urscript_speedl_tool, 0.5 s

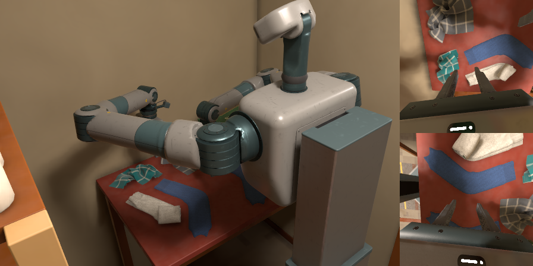R -26 852 1168, -6 100 -3, -52 0 85, 63. L -258 803 1250, -4 100 -2, 69 2 -72, 52. Base. Camera 980, -4 50 86, 100 7 0

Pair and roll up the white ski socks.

speedl(in_tool([-0.074, -0.019, -0.043, 0.06, 0.09, -0.69]), a=5) # right
rq_move(135) # right
speedl(in_tool([-0.043, 0.100, 0.048, 0.03, -0.05, 0.32]), a=5) # left
rq_move(152) # left
set_base([0.000, 0.000, 0.000])
